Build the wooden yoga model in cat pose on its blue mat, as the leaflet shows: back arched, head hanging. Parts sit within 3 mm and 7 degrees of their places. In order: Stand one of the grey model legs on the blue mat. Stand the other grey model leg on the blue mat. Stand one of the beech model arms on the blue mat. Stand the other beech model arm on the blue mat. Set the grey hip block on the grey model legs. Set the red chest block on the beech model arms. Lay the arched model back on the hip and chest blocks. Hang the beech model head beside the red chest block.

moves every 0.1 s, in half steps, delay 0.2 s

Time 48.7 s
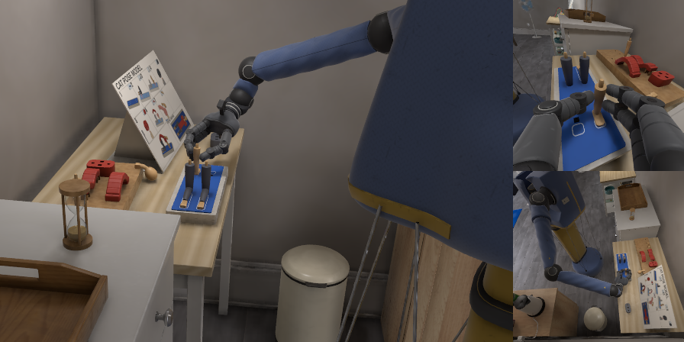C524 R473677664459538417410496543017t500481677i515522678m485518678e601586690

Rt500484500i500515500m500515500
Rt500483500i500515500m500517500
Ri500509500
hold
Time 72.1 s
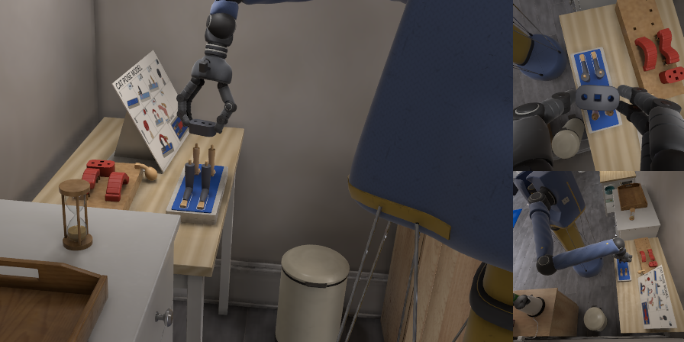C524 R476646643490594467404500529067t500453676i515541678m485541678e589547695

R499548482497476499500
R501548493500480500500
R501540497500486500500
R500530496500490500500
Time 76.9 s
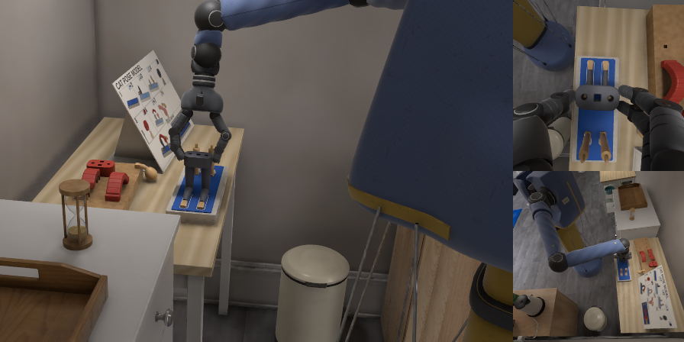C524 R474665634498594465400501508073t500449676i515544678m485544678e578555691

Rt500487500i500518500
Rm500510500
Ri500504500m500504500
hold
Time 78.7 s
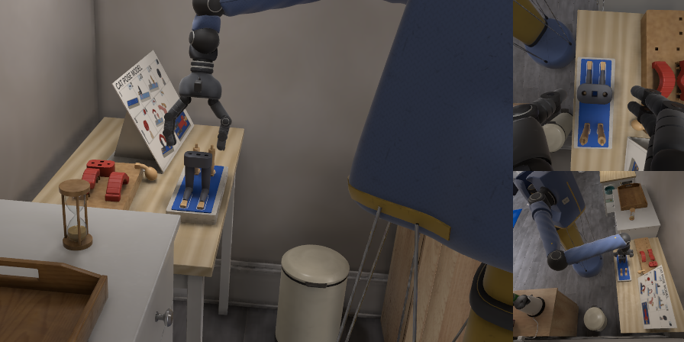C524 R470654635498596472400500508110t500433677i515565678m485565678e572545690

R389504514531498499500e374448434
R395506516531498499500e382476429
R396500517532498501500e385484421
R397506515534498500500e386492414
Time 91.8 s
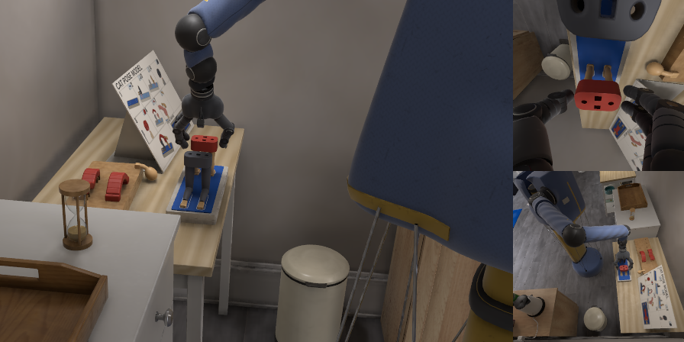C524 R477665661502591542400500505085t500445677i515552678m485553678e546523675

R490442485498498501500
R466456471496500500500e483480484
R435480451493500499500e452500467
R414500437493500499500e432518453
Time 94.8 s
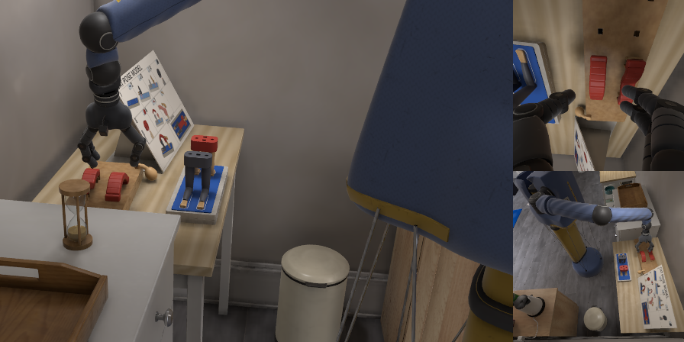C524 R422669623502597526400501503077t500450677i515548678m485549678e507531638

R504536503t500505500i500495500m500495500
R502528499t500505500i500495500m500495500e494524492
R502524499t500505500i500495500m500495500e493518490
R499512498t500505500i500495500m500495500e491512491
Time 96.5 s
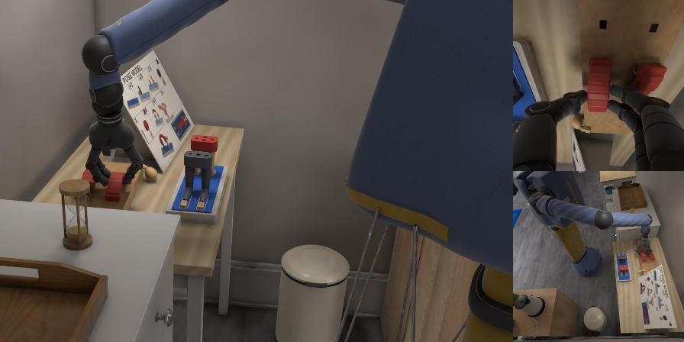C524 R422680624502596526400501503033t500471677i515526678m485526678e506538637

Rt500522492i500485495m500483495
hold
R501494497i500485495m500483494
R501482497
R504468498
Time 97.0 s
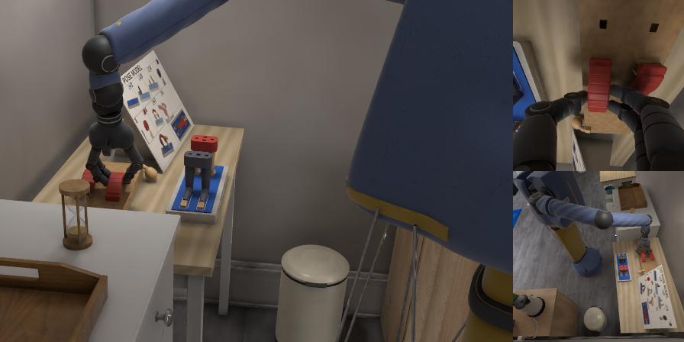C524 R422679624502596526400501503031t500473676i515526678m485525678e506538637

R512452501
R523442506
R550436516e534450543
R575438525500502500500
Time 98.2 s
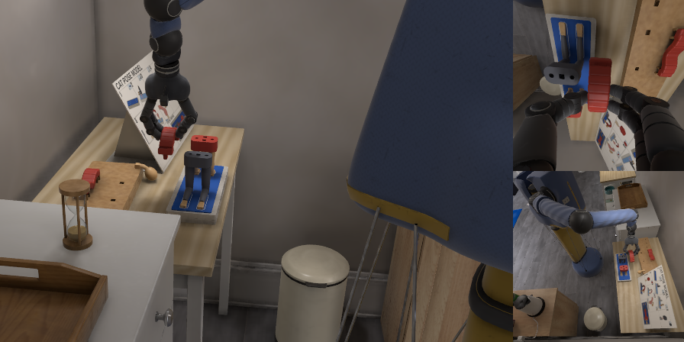C524 R460647638501596527400499505031t500473676i515526678m485525678e538509667

R564478522
R542512514
R518528504501502497500
R506528499501502497500
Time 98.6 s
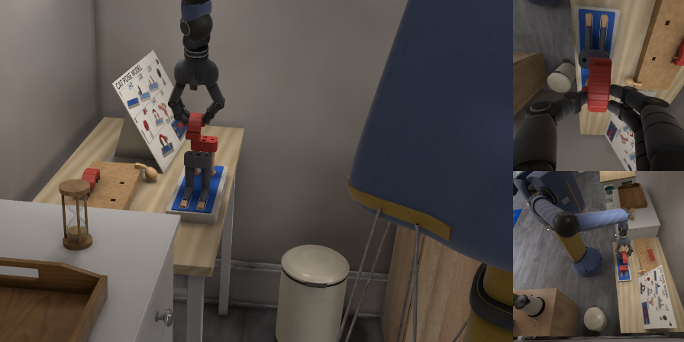C524 R474642643501597526400499505031t500473676i515526678m485525678e550506674

R502516495
hold
hold
R502496499
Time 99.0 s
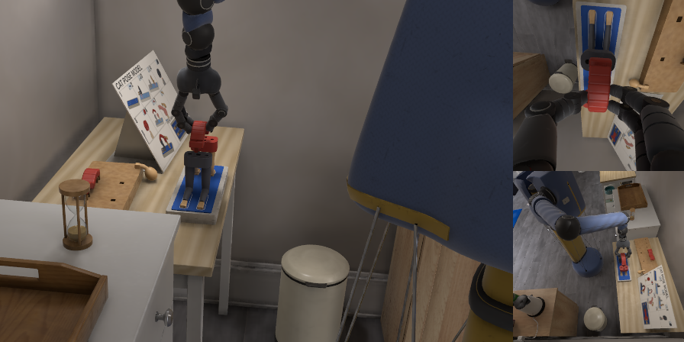C524 R474647643502596526400500506031t500473676i515526678m485525678e549509674

hold
hold
hold
hold
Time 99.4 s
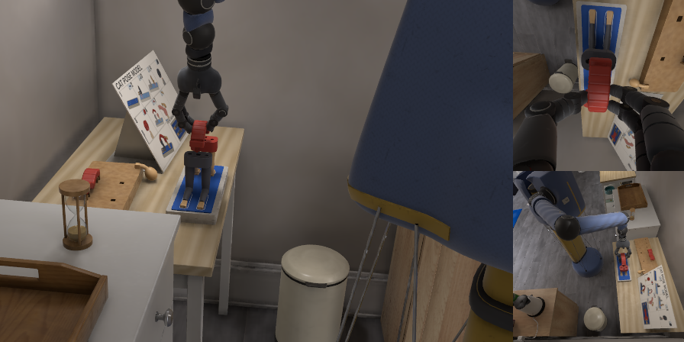C524 R475647643502596526400500506031t500473676i515526678m485525678e549509674

hold
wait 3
R504498500
R506500503502502499500
R506504503
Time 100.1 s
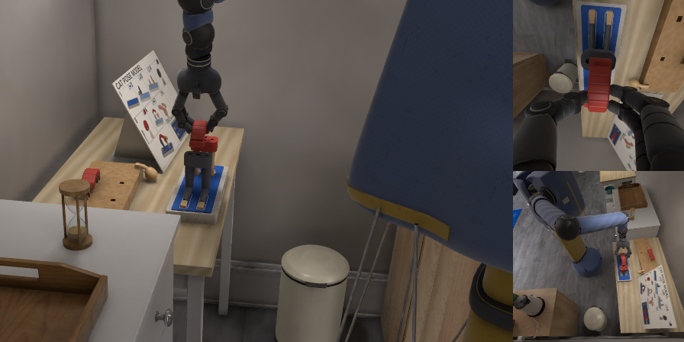C524 R475647643502596526400500506031t500473676i515526678m485525678e549509674

R504506503
R503504501502500499500
R501502497
R500502496
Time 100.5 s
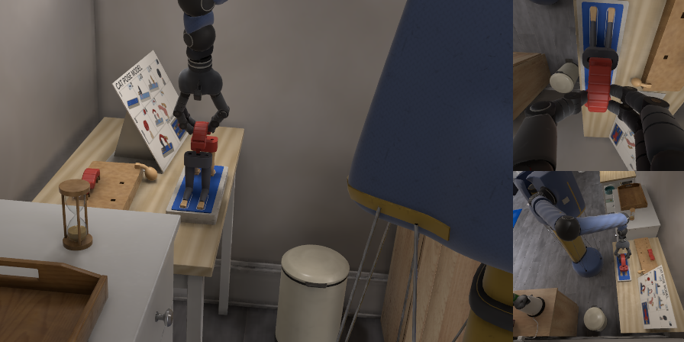C524 R476648645503596527400501507031t500473676i515526678m485525678e549510675

R501502497
R501502497
R501502497
R501506497e497504499
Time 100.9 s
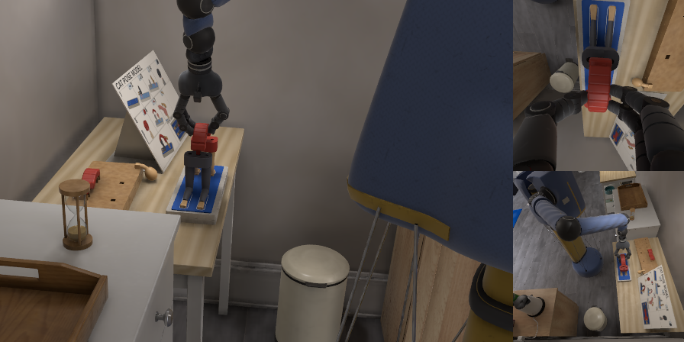C524 R476649645503596527400501507031t500473676i515526678m485525678e548510674

R503508496
R502508495
R500508496
R501508497
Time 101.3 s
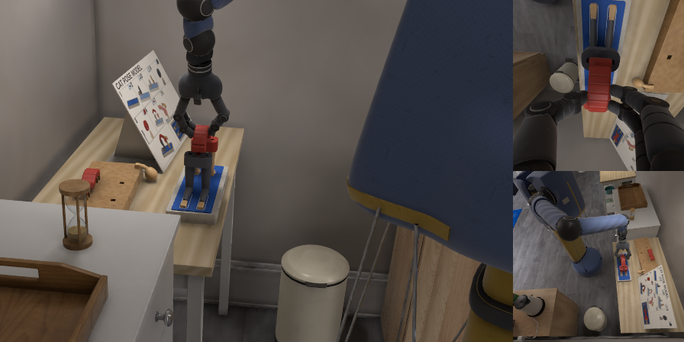C524 R476651644503596527400501507031t500473676i515526678m485525678e548511674

R501506497
hold
R501496497
hold
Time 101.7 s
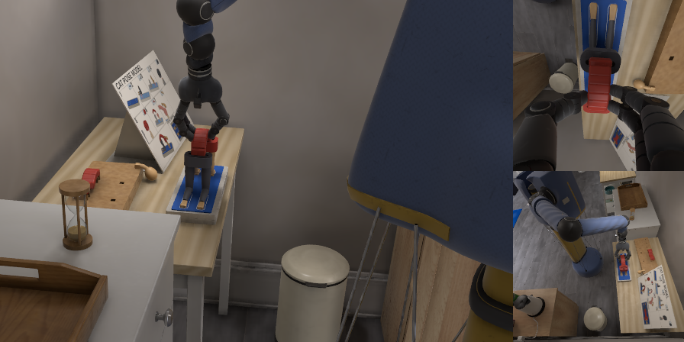C524 R476653645503596527400501507031t500473676i515525678m485525678e547512674

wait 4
Rt500516494i500488496m500487496
Rt500506498i500495499m500495499
Rt500499500i500501500m500501500
Rt500498500i500502500m500502500
Rt500497500i500503500m500503500
Rt500497500i500504500m500504500
Rt500492500i500508500m500509500
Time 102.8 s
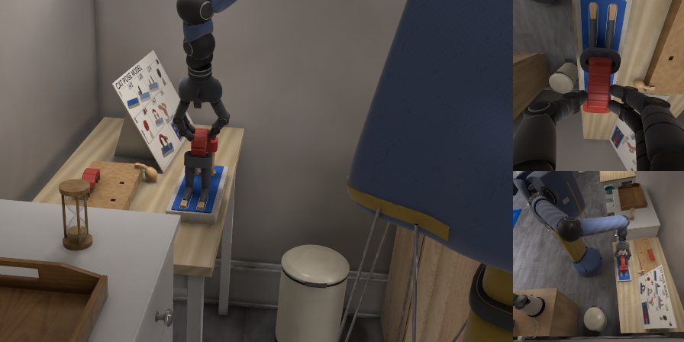C524 R476653645503596527400501507036t500470676i515528678m485528678e547512674

Rt500494500
Ri500505500
hold
Rt500499500
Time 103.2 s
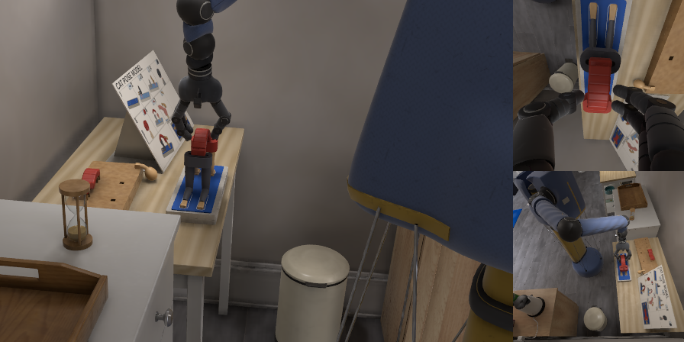C524 R476653645503596527400501507052t500463676i515536678m485537678e547512674

hold
R501496497
R500482496
R501464493
R501450493502492499500
R502446495502484495500
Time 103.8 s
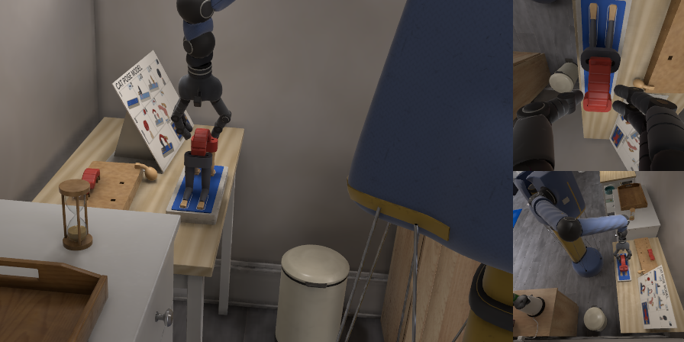C524 R476648644503596527400501507052t500462676i515536678m485537678e548510674

R498446496502476492500
R496454497501468490500e501466490
R491470500501464490500e496472488
R486486503501464490500
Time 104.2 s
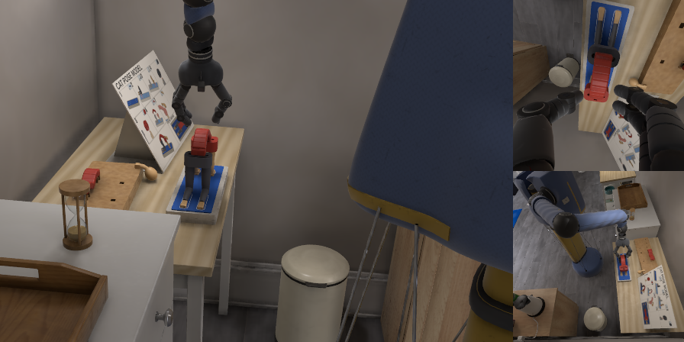C524 R475639644503596529401506490052t500462676i515536678m485537678e549503673

R479504507503464489500
R472518511503464489500
R468528513501464490500
R468530513502464492500
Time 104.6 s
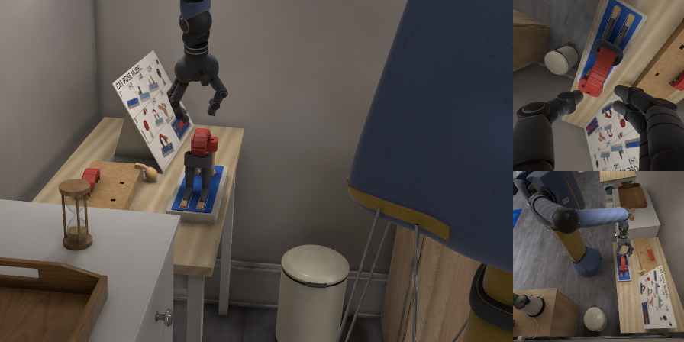C524 R471640646502595530407513465052t500462676i515536678m485537678e546501670

R470530512502464492500e474514485
R469530510504464491500e471518484
R469528510504464491500e474516485
R467530511502464492500e475524488
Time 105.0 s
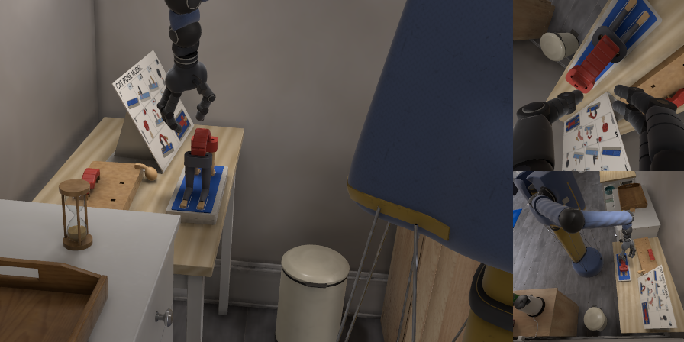C524 R464647649501595532421520443052t500462676i515536678m485537678e541504667

R468528513502464492500e482536496
R471530513501464490500e489552506
R471530513501464490500e488546502
R468530513502464492500e484534495
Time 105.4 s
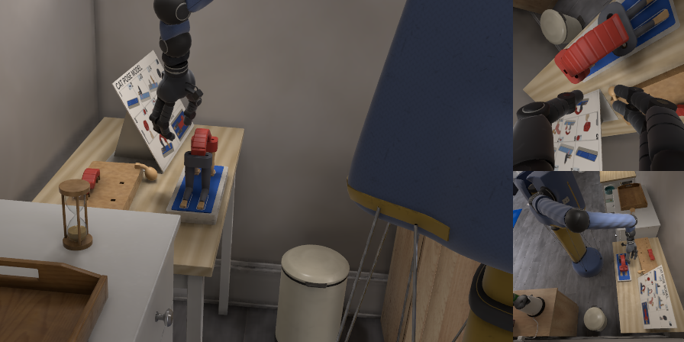C524 R457654652500594533440526424052t500462676i515536678m485537678e537510666

R467528511503464494500e484536495
R467528511502464492500e489548501
R468530513502464492500e488546499
R468530513502464492500e487548498
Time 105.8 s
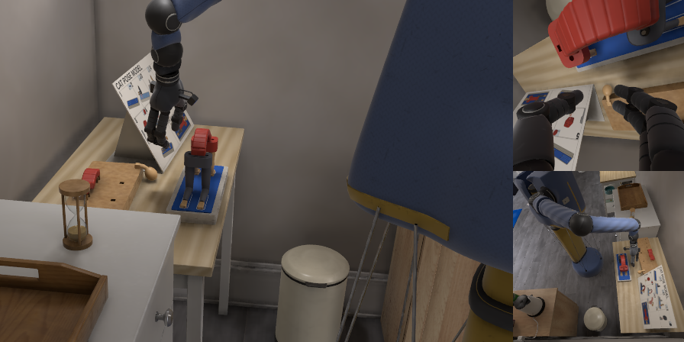C524 R451660656498594534464530412052t500462676i515536678m485537678e534518665

R470530512504464491500e491554500
R470528512502464492500e490548499
R468530513502464492500e488544495
R470528512502466492500e491544496
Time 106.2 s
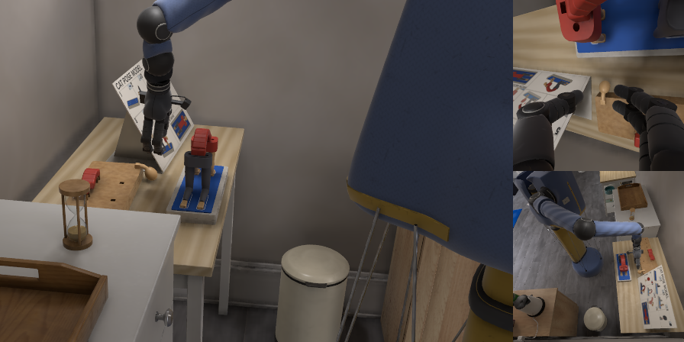C524 R443668659495594534494533406052t500462676i515536678m485537678e531526665

R477526508502470492500e490540494
R483522507502474495500e490528494
R492518502503480496500e496522497
R497512499502486499500e502524504
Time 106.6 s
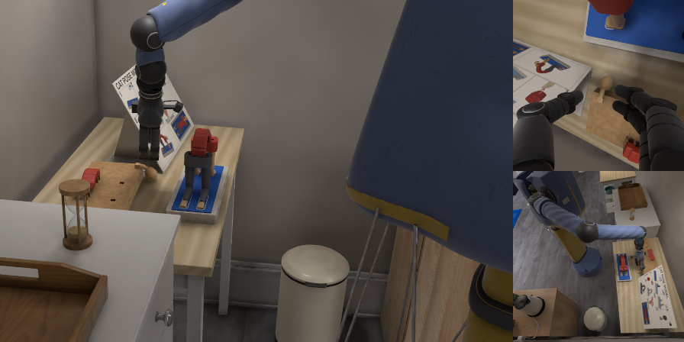C524 R438674662494594533516534407052t500462676i515536678m485537678e529533663

R500508496502492499500e501524502
hold
hold
hold
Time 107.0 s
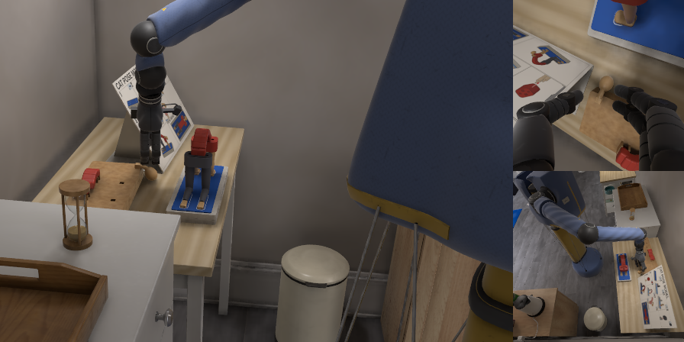C524 R438676662493594534521535408052t500462676i515536678m485537678e530536664

hold
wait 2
R504516500t500501500i500499500m500499500
R506534503499500503500
R508548507
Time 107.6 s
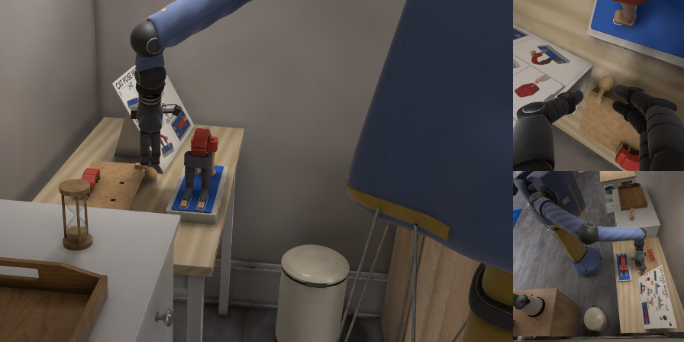C524 R438677662493594534520535408052t500462676i515536678m485537678e530536664

R507546508
R504544503
R501534502
R500528500
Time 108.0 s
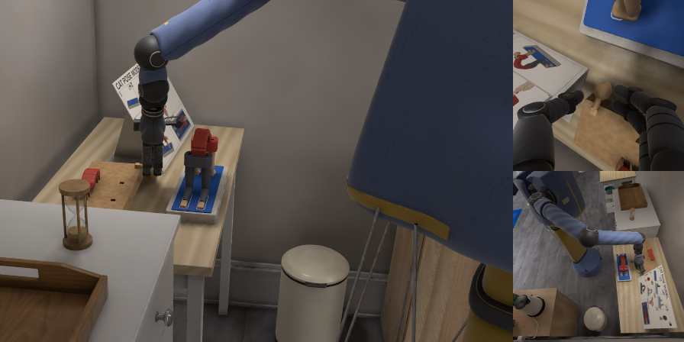C524 R439687663492594533520534408050t500463676i515535678m485536678e530543664

R502524499
R502512499501500502500
hold
hold
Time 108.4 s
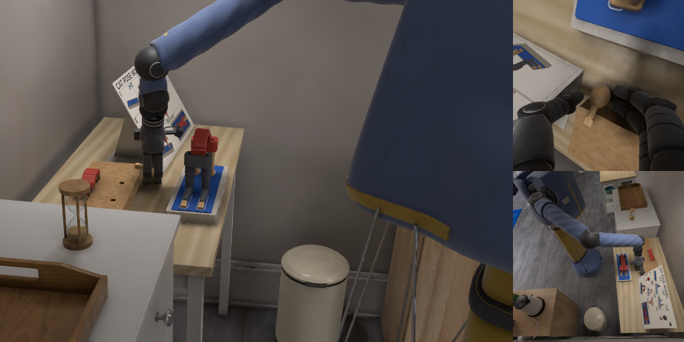C524 R439693664492594533520534408050t500463676i515535678m485536678e530547664

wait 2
Rt500504500i500496500m500495500
Rt500505500i500495500m500494500
Rt500505500i500495500m500494500
Rt500505500i500495500m500494500
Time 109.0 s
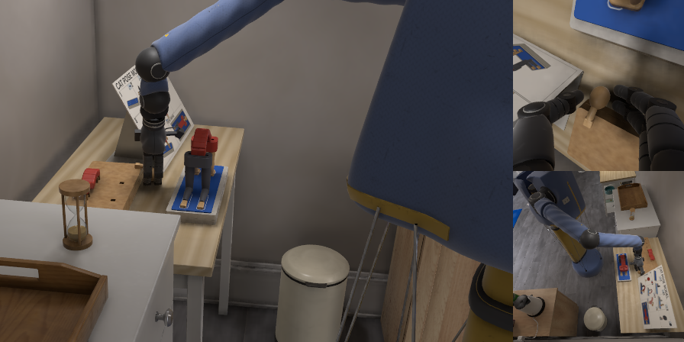C524 R439693664491594534520535408046t500465676i515533678m485534678e530547664

Rt500505500i500495500m500494500
Rt500505500i500495500m500494500
Rt500505500i500495500m500494500
Rt500505500i500495500m500494500
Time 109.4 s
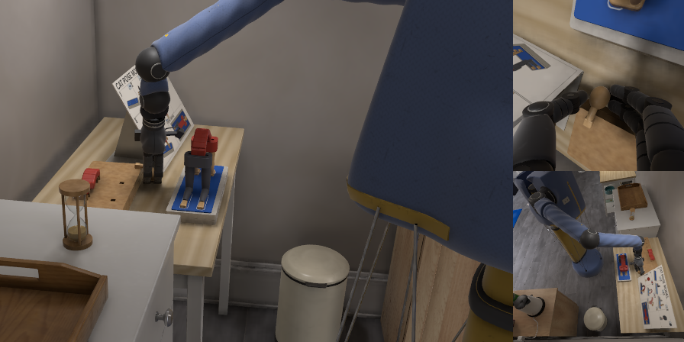C524 R439693664491594534520535408033t500471676i515527678m485526678e530547664

Rt500501500i500501500m500494500
Rt500503499i500498499m500497499
Rt500509497i500493498m500494497
R499498498t500513495i500490497m500491496
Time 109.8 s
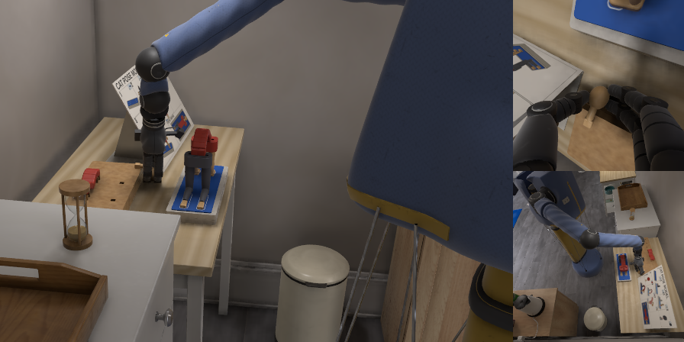C524 R439693664491594533520535408028t500474677i515525678m485522679e530547664

Rt500510497i500493498m500492497
Rt500510497i500492498m500491497
hold
Rt500511497
hold
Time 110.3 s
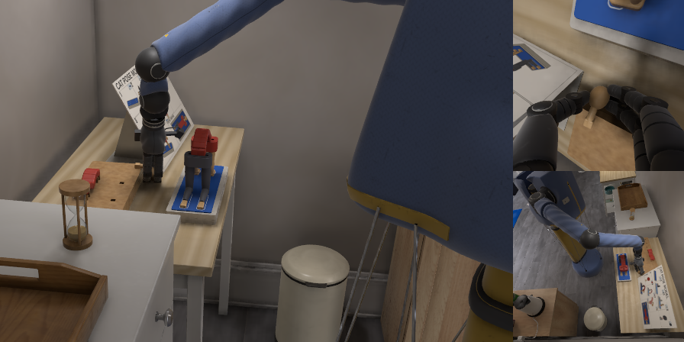C524 R439693664491594533520535408025t500475676i515524678m485522678e530547664

Rt500511496i500491497m500490497
R501496497
Rt500512496
hold
hold
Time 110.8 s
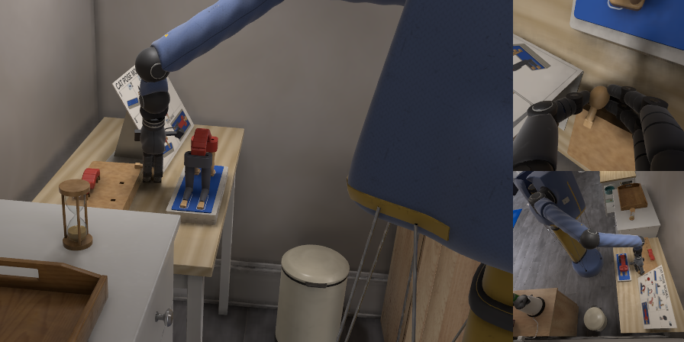C524 R439693664491594533520535408025t500476676i515524678m485522678e530547664

Ri500490497m500489496
hold
Rt500513495
hold
R501496497t500514495i500489497m500488496
R501494497
R501492497
R501490497
R501488497
